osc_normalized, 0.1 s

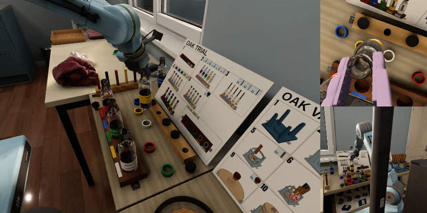R 644 74 211, 43 25 -87, 51 -86 0, 25. Base. Camera 460 -444 477, 33 73 -60, 91 -41 1

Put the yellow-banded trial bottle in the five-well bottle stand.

[-0.064, -0.122, -0.005, 0.000, 0.000, 0.000, 1.00, 0.000, 0.000, 0.000]
